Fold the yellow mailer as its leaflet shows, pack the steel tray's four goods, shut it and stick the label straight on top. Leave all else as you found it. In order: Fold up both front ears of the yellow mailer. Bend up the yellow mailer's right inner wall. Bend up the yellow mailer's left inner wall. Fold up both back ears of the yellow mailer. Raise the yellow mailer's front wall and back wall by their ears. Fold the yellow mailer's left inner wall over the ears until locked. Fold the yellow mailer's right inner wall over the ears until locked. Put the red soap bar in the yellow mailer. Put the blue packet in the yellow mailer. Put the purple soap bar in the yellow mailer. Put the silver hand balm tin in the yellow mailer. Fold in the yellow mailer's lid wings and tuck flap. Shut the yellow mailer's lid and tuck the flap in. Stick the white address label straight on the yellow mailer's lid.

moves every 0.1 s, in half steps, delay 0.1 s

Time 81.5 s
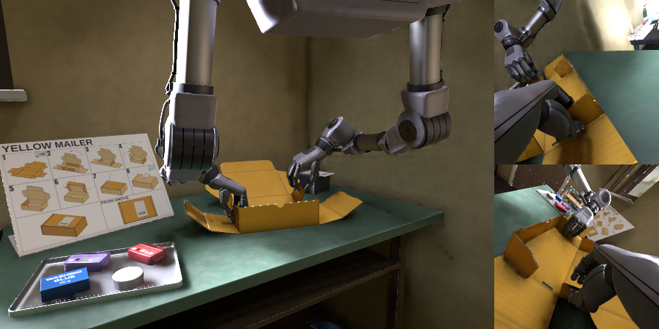C510 R544568510486599506404488476018t515532623i522565625m505566625r488566622l468567609e606515444 L491580471507600498403506476000t515460623i521448624m505448625r489449622l471450610e475517395

R495526504490500495500t500499501i500499500m500498500r500496500l501496500
R497510503t500501501i500497500m500496500r500495500l501495500
R498502501499500496500i500496500r500495500l501495500
R498500501501500496500t500504500i500497500m500496500r500494500l501495500 Lt502468483i499515493m500511494
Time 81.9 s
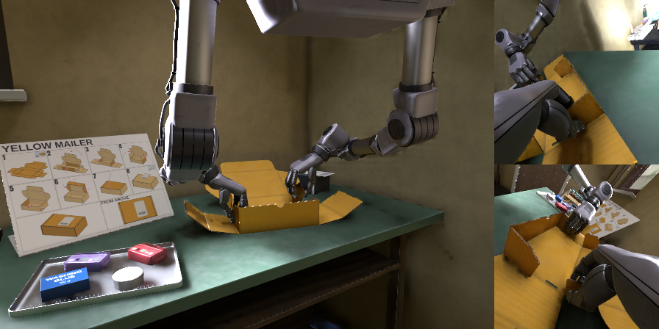C510 R543573510488599499404489476016t515532624i522563625m505563625r488562622l469563609e601515449 L491580471507600498403506476000t515460623i521448624m505448625r489449622l471450610e475517395

R496498501t500504500i500497500m500496500r500495500l501495500
R496500501501500497500t500504500i500497500m500496500r501494500l501495500
R496500501502500495500t500504500i500497500m500496500r501494500l501495500
R496498501t500504500i500496500m500496500r501494500l501495500
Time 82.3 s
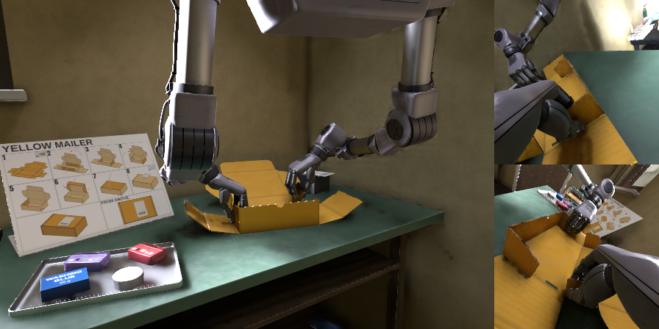C510 R542573510491600500403491476008t515536624i522559625m505558625r488556622l470557609e600515449 L491580471507600498403506476000t515460623i521448624m505448625r489449622l471450610e475517395

R498498501501500497500t500505500m500496500l501496500
Rt500500499i500496500m500496500r500499499
Rt500500499i500496500m500496500
Ri500496500m500496500
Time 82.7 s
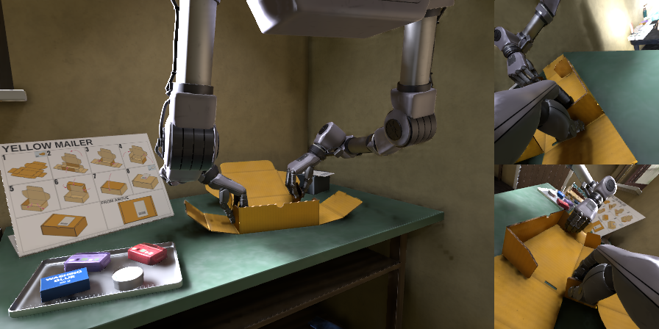C510 R542573510493600501403493476003t515537625i521555625m505554625r489553622l471553610e600515448 L490580471507600498403506476000t515460623i521448624m505448625r489449622l471450610e475517395

Rt500502500i500497500m500499500
Rt501514496i500496498m500498499r500499499l500499500
Rt503525490i499491495m500495497r500497499l500498499
R501500497504500501500t504531485i499487493m500493495l500497499
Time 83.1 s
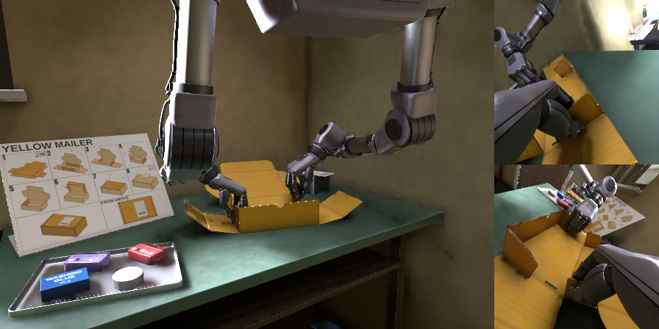C510 R542573510493600501403493476000t515538624i521552625m505553625r489553621l471553610e600515448 L490580471507600498403506476000t515460623i521448624m505448625r489449622l471450610e475517395

R504500492514502504500t504528486m500492495r500496498
R505502485525502506500t504528487i499486494m500491496r500495498l500497499
R508506480533502509500m500491496l500497499
R505506479536504511500l500497499
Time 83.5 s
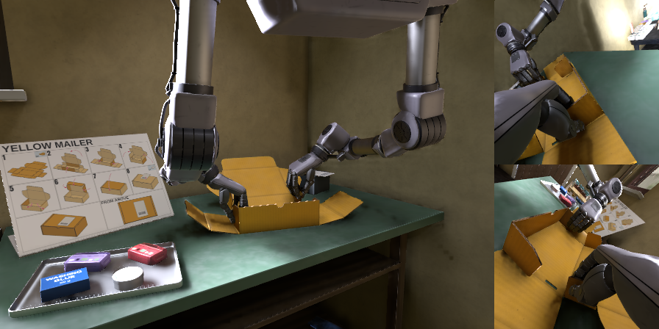C510 R542573508490599514403494476000t514540624i521552624m505552625r489553621l471553609e602516442 L490580471507600498403506476000t515460623i521448624m505448625r489449622l471450610e475517395

R507508478537504508500
R505510479539504507500
R505512479538502506500
R506514481537502504500
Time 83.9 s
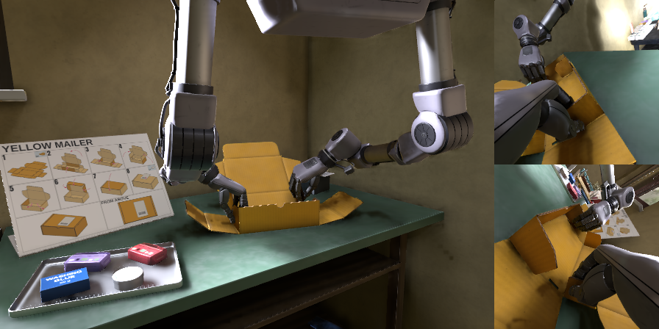C510 R543575504485590540403495476000t514540624i521552624m505552625r489553622l471553609e606516427 L490580471507600498403506476000t515460623i521448624m505448625r489449622l471450610e475517395

R506518481537502504500
R503520480537502504500
R505524477537500502500 Lr501511494
R505528477530500500500t507528487m500491495l500498499
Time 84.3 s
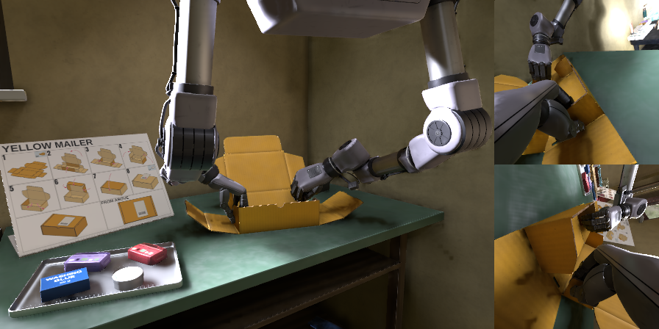C510 R543576502483575564403499476000t512540624i521552624m505552625r489552621l471552609e606515413 L491580471507600498403506476000t515460623i521448624m505448625r489449622l472451609e475517395

R505530479518500498500
R505532479509500495500t510528486l499499500
R502526487t510527487m500489494r500494497l499499500
R501520491501502497500t506526487m500491496r500497499
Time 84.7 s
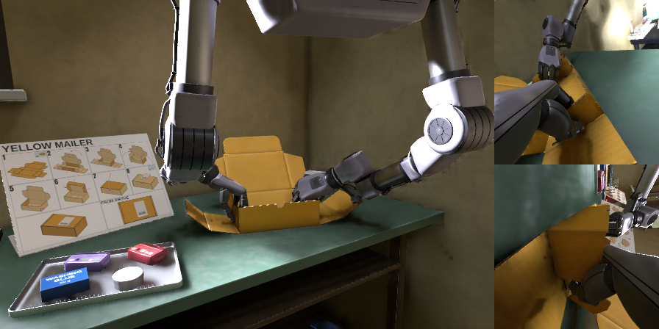C510 R544581499485567573403504476000t512546621i520545622m505550624r489550620l471552609e603514406 L490580471507600498403506476000t515460623i521448624m505448625r489449622l471451610e475517394

R500510500t506522489m500494497
Rr500501501
Rm500492495r500499500 Lt504468484
Rm500491495
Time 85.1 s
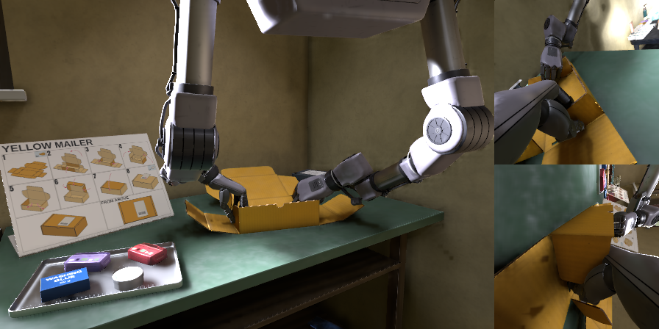C510 R544582499487568572403505477000t511547621i520546622m505553625r489549620l471552609e602514406 L491580471507600498403506476000t515460623i521448624m505448625r489449622l471450610e475517395

hold
Rt506518491i500494497m500491496
Rt505510496i500499500m500495498r500501501
R499504498t504507496i500501500m500497498r500502501l500502500
R501502497t503496499i501509502m500504499r499509501l499507501
R501500497t501484501i502517503m500510500r499514501l498509500
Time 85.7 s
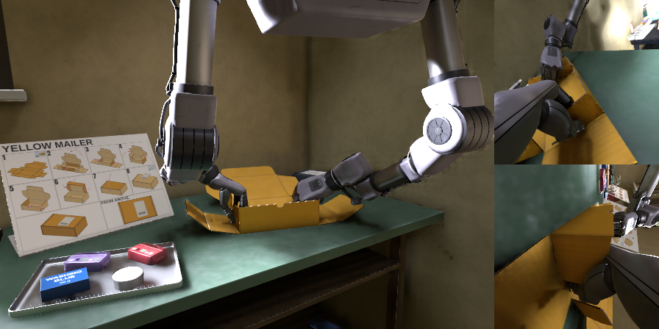C510 R544582499487568572403505477000t511546621i520547623m505553626r489549621l471552609e602514406 L490580471507600498403506476000t515460624i521448624m505448625r489449621l471450610e475517395

R502498499t501480503i502519504m500515502r499510500l498512500
R504496499503500503500t501483503m500511501r499510500
R504494499t501492501i501509501m500505500l499506500
R502494499t501498500
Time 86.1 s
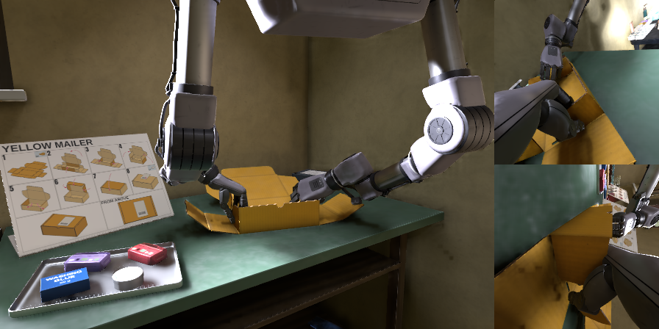C510 R545582498486568572403505477022t513528623i522564626m505567627r488562621l468564609e602514405 L490580471507600498403506476000t515460624i521448624m505448625r489449621l471450610e475517395

R503494501t501501500i500501499
R503492501501500502500t501501501i500499500m500499500
R503492503499500503500i500498500
R501486508492500503500t501496501i500503500m500504500r500505500l499505500
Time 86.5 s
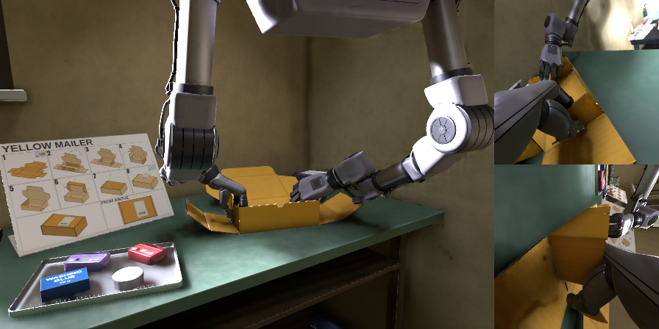C510 R545580498486567573403504477026t514527624i522568626m505567626r488566621l468567609e603514404 L490580471507600498403506476000t515460624i521448624m505448625r489449621l471450610e475517395

R499476515482500502500m500504499
R500470523473500503500
R502470529466498501500
R498474530464498500500t500503500i500498500m500499500r500497500l501497500
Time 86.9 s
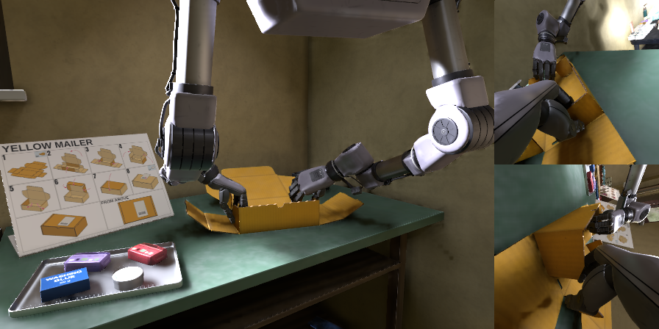C510 R545576500484575564403499477032t515523625i523570626m505570625r487571621l467571609e607514410 L490580471507600498403506476000t515460624i521448624m505448625r489449621l471450610e475517395

R497478533461498499500t501510498i500494499m500498500r500496500
R497484533461498497500t500503500i500498500m500499500r500499500l500499500
R496488536462498494500i500499500r500499500l500499500
R494490536462498494500t500507498i500496499m500498499l500499500
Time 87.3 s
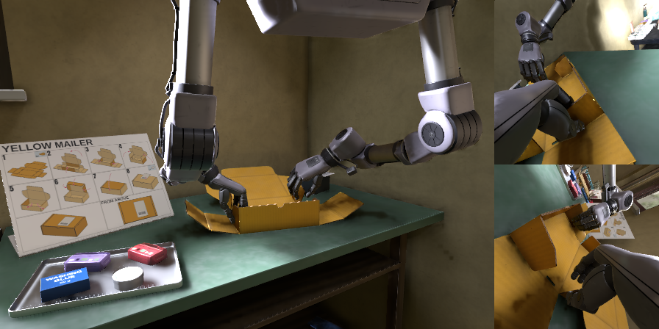C510 R544572506484590541403494476023t515529624i522567625m505569625r487568621l467569609e608516425 L490580471507600498403506476000t515460624i521448624m505448625r489449621l471450610e475517395

R492492537462498494500t500499500i500499500m500498500
R494494532464498496500
R494496525473498495500
R497498516482498496500t500502500i500497500m500498500r500497500l501497500
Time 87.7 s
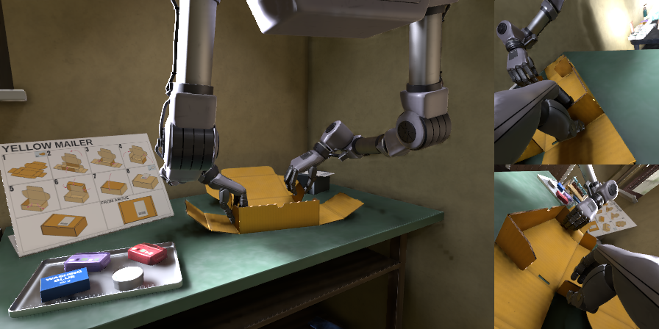C510 R543570512487598515403491477022t515529624i522566625m505567625r487568621l468568609e603515443 L490580471507600498403506476000t515460624i521448624m505448625r489449621l471450610e475517395

Rt500504500i500495500m500496500r500496500l501496500
R501500502m500496500r500496500l501496500 Li499514494r501511493
Rt500503500i500495500m500496500r500496500l501496500
R498500501501500497500t500503500i500495500m500495500r500496500l501496500
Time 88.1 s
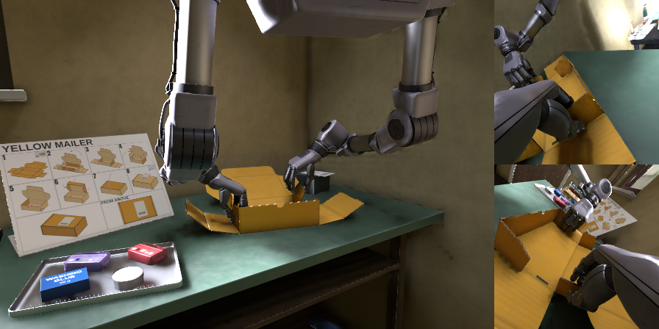C510 R542570514489599507403491477017t515531624i522562625m505564625r488564621l468564609e601515449 L490580471507600498403506476000t515460624i521448624m505448625r489449621l471450610e475517395

Rt500503500i500495500r500496500l501496500
Rt500503500i499495500m500495500r500496500l501496500
R501500502t500504500i499495500m500495500r500496500l501496500
Rt500504500i499494500m500495500r500496500l501496500 Li499514493r501509494
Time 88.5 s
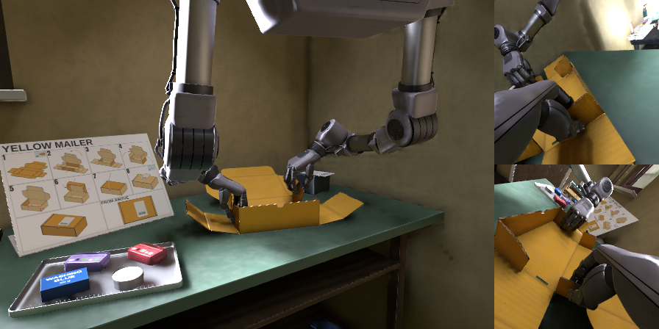C510 R542570514490599507403492477008t515534624i521556626m505559625r488559621l469560609e601515449 L490580471507600498403506476000t515460624i521448625m505448625r489450620l471450610e475517395

R498500501t500504500m500495500r500496500l501495500
Rt500502500m500495500r500495500l501495500
R500500500501500497500t501513495i499491496m500498498r501493500l501494500
Rt503528487i499484492m500495496r501494500l501495500
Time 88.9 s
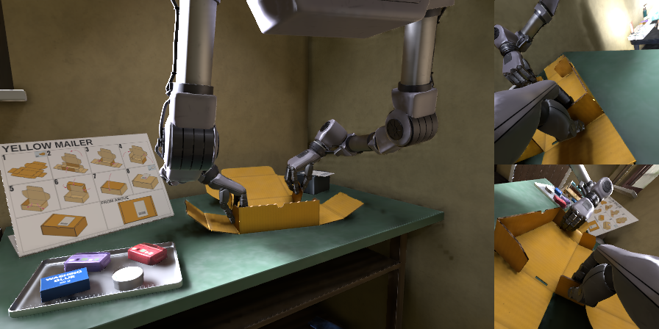C510 R541570514490599507403492477001t515537625i521552626m505553625r489554621l471554609e600515449 L490580471507600498403506476000t515460624i521448624m505448625r489449620l471450610e475517395

R503500501500500500500t505538479i498479489m500492495r500495498 Lm500511493r501508495
Rt506536480r501492496
Ri498478489m500491496l500499500
hold
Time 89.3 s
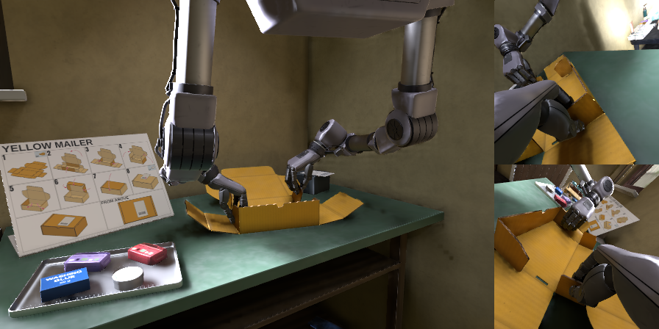C510 R542570514491599507403493477000t514540623i521551625m505552624r489552622l472549609e600515449 L490580471507600498403506476000t515460624i521448624m505448625r489449620l471450610e475517395

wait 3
Lr501507496
hold
hold
R506498487506502500500
R508498474513502502500
R510502462520502503500
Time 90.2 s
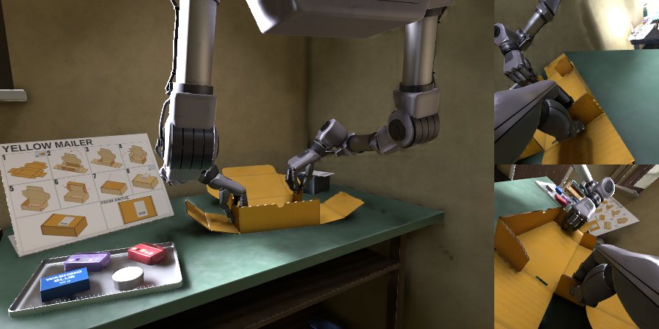C510 R542570512491599510403493477000t515540623i521551626m505552624r489552622l472549609e601515447 L490580472507600498403506476000t515460624i521448624m505448625r489449620l471450610e475517395

R508504463527502505500
R508508463531502504500
R507512466533502503500
R506516468535502502500
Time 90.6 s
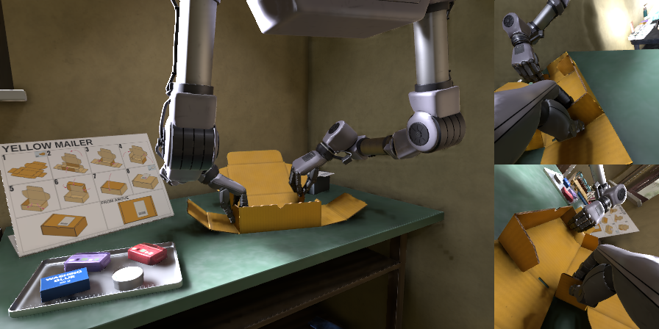C510 R543570506488594531403495477000t515540623i521552626m505552624r489551622l472549609e606516432 L490580472507600498403506476000t515460624i521448624m505448625r489449620l471450610e475517395

R506520470534500501500i498476488m500493496
R507522472534500501500
R508524474535500502500
R508528476535500502500
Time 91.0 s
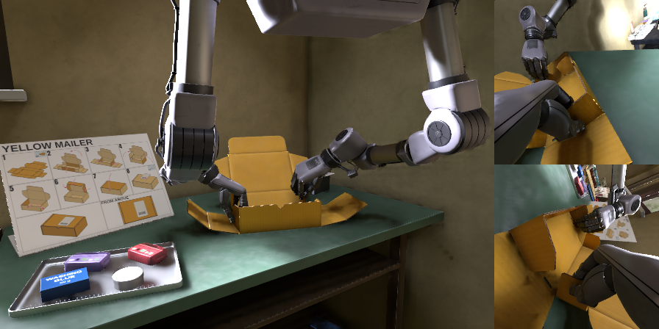C510 R544572502486582555403500477000t515541623i521552626m505552624r489551622l472549609e608515417 L490580472507600498403506476000t515460624i521448624m505448625r489449620l471450610e475517395

R508530480532500501500
R506532481525500500500
R507532485517500500500t506534481i498476488m500491496r500495498
R506526494508500499500 Li499515493r500506497
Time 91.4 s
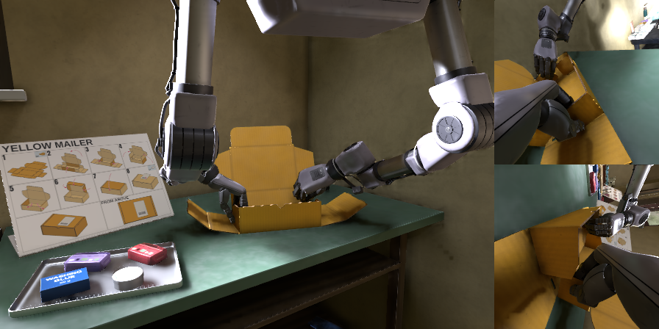C510 R545575498485568571403503477000t514541623i521553626m505552624r489550622l472549609e606513405 L490580472507600498403506476000t515460624i521448624m505448625r489449620l471450610e475517395

R504518501
hold
hold
L504506499511498502500
L503506497523498505500
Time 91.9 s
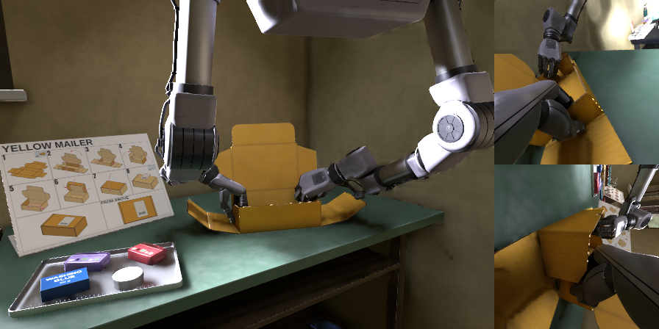C510 R545576497485566573403503477000t514541623i521553626m505552625r489551622l472549609e605513402 L490580472507600498403506476000t515460624i521448624m505448625r489449620l471450610e475517395

L504508494534500505500
R502512506 L504508492538500506500
R504512501499502498500 L502508493534500505500
R506514498499504498500 L502508495529500504500
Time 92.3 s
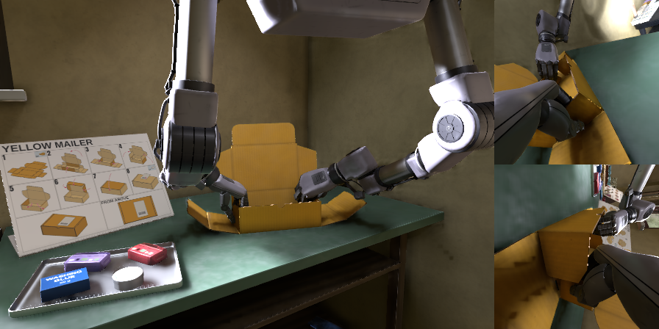C510 R545576497485566573403503477000t514541623i521553626m505552625r489551622l472549609e605513402 L491580471503598519403508477000t514460624i521448624m505448625r489448620l471450610e477517385

R507514495499506498500 L503506497518500504500
R508514493497506499500 L502506499
R508514493497506499500m500491495r500494497l500498499
R509514490
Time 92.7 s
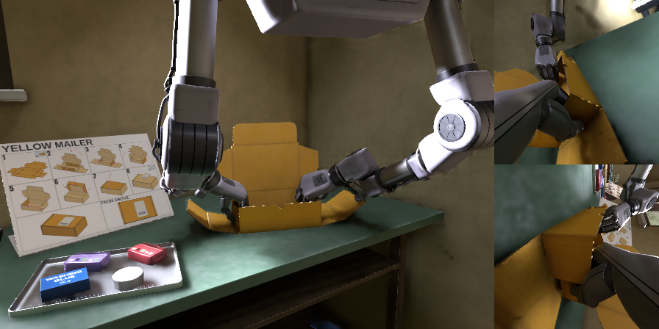C510 R546577496488566574402504480000t514541623i521553626m505552625r489551622l472549609e604512400 L490580471501595532403508479000t514460624i521448624m505448625r489448620l471450610e478516379

Lt506468483m500512493
R506510494497502499500
hold
R504508494
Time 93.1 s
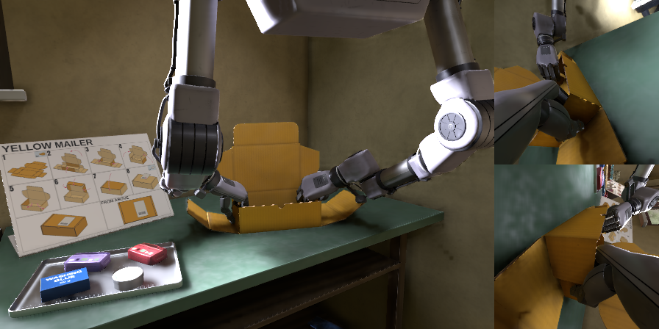C510 R547578495489565575402505482000t513540623i521552626m505552624r489552622l472548609e604512399 L490580471501595532403508479000t514460624i521448624m505448625r489448620l471450610e478516379

hold
Rt508534481i498478489l500499500
R503514497t508533482
R503520497t508532483i498479490m500492495r500494497l500499500
R502522499i498480491m500492496l500498499
R503524501t507531484m500493497r500495498l500496499
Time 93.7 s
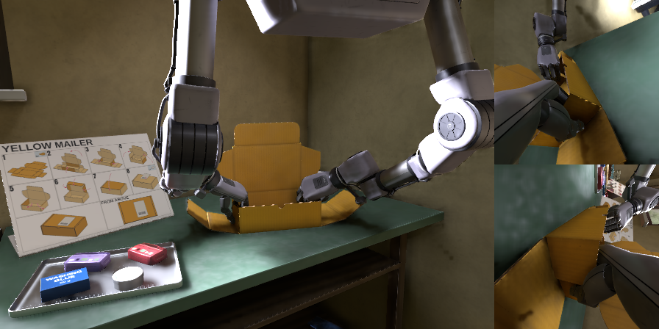C510 R547579495490565575402505482000t513540623i521552626m505552624r489551622l471550610e603512399 L490580471501595532403508479000t514459623i521447624m505448625r489448620l471450610e478516379

R501528504t506531484i498480490r500496498
R501528504l500497499
R501522504497500499500
hold
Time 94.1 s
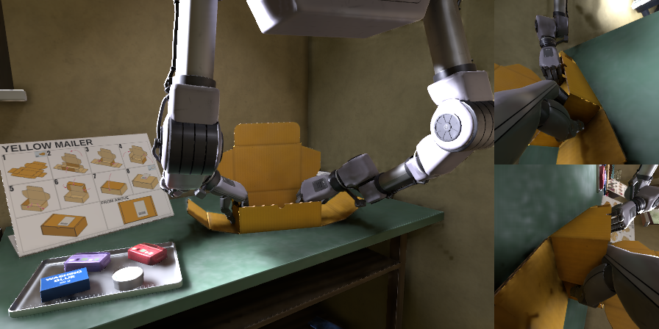C510 R547581495490566575402505482000t512539623i521551626m505552624r489551621l471550610e602512400 L490580471501595532403508479000t514460623i521448624m505448625r489448620l471450610e478516379

Rt507531485r500497499l500497499
hold
hold
R503520503502500499500
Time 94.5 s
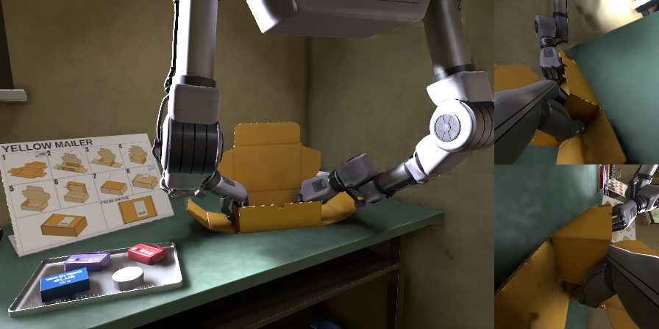C510 R547581495490567574402505482000t511539623i521551625m505551624r489551621l471549609e602512401 L490580471501595532403508479000t514459623i521448624m505448625r489448620l471450610e478516379

R503522503504500501500 Lt505475489i499512495m500509495r500504498
R503522503 L504502501t502491497i500504498m500503498r500502499
L504498501t500501500i500499500m500499500r500499500
L504494501l500499500
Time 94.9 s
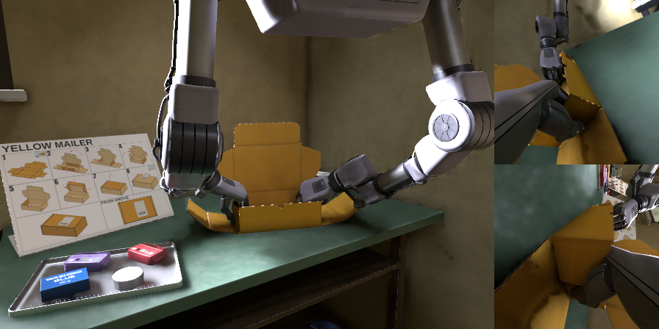C510 R547582496491566574401505484000t511539623i521550625m505551624r489551621l471549609e602512400 L491580471501595532403508479000t515461624i521447624m505447625r489448620l471450610e478516379

L504492501i500499500m500499500r500499500l500498500
L504490501499500498500t500500499i500499500r500499500
L504486501497500497500t500501500i500498500m500499500r500498500l500498500
L503470501489502498500t500505500i500495500m500494500r499494500l499495500
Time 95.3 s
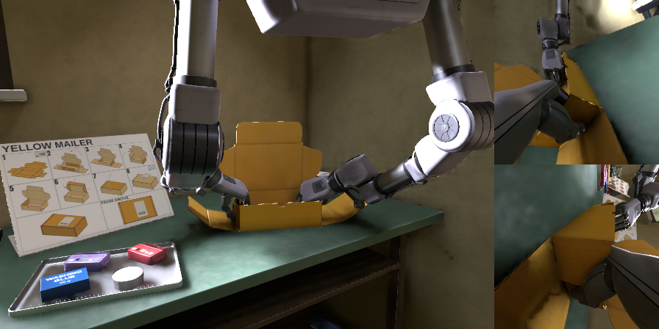C510 R547582496491567574401505484000t511539623i521551625m505551624r489551621l472548609e602513401 L491578471502595531403509478002t514463624i521445625m505446625r489446621l471449610e479516379

L503452501478504497500t500509500i501491500m500490500r499491500l497486501
L499438503471506496500r499492501l498490500
L494432500468508494500t500504500
L466436501471508491500i500498501r500498501l499496499
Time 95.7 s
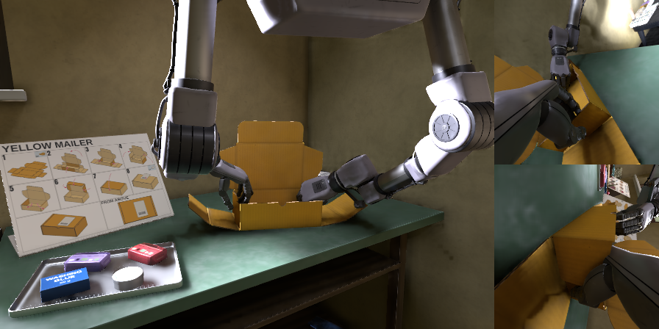C510 R547582496491567574402505483000t511539623i521551625m505551624r489550621l472548609e602513401 L491568471505599515402508480019t514471624i522437625m505436625r488437621l469438610e476517384

L435444502478506487500r500499500
L409462500490502484500r500499500
L400480499498500484500
L392492496500500483500
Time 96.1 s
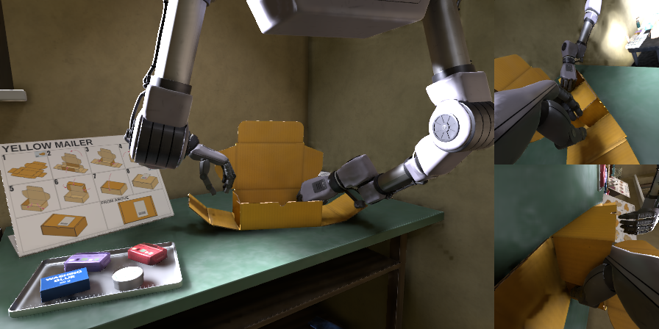C510 R547582496491567574402505483000t511539623i521551625m505551624r489550621l472548609e602513401 L477557471515599503403515482020t514471624i522435626m505436625r488435621l468434609e462515392

L396500494503500484500
L413506493504500488500
L431508491503500490500
L461506493
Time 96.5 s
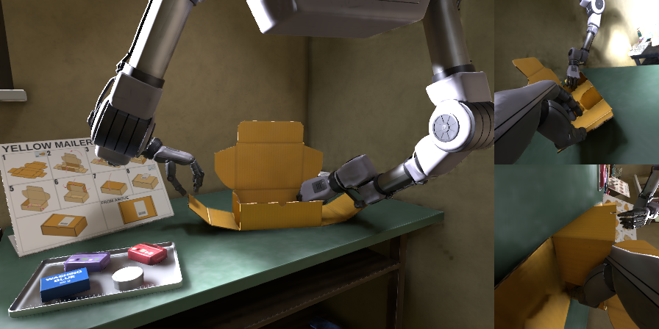C510 R547582496491567574402505483000t511539623i521551625m505551624r489550621l472548609e602513401 L457557470526597505405526483020t514471624i522436626m505436625r488435621l468434609e446509394

L486504496499500498500
hold
hold
hold
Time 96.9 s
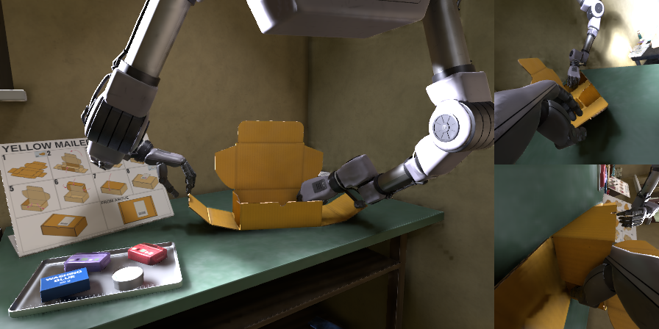C510 R547582496491567574402505483000t511539623i521551625m505551624r489550621l472548609e602513401 L453558470528596505406528483020t514471624i522436626m505436625r488435621l468434609e443507395

hold
hold
L501502497
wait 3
R498518501 L488514496501500497500
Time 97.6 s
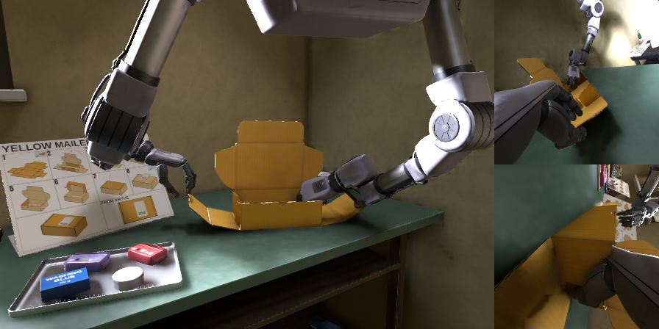C510 R547582496491567574402505483000t511539623i521551625m505551624r489550621l472548609e602513401 L454558469527596505405528483020t514471624i522436626m505436625r488435621l468434609e443507395

R496516499 L475530496501500496500
R496516499 L471534497500500494500
L474530499502500493500
L482520498
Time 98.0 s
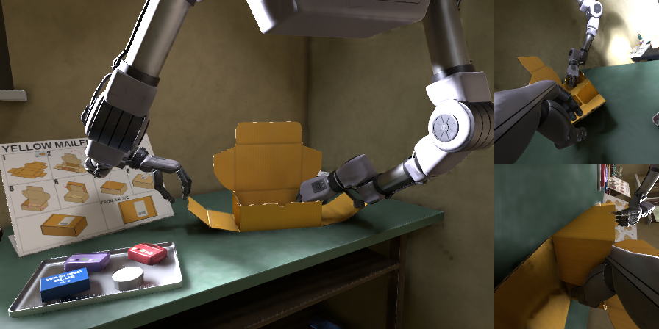C510 R547582496491567574402506484000t511538624i521550625m505551624r489550621l472548609e602513401 L450563469530595505406531483020t514471624i522436626m505436625r488435621l468434609e442506397

L490510497
hold
hold
hold
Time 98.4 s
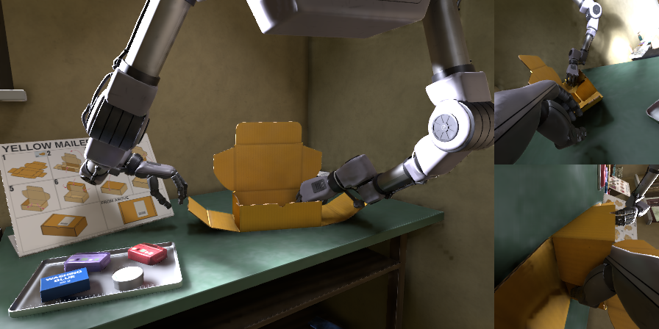C510 R547582496492567574402506484000t511538624i521550625m505551624r489550621l472548609e601513401 L448565469532595506407533483020t514471624i522436626m505436625r488435621l468434609e442506399

hold
hold
L497500499
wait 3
L500526500500500494500
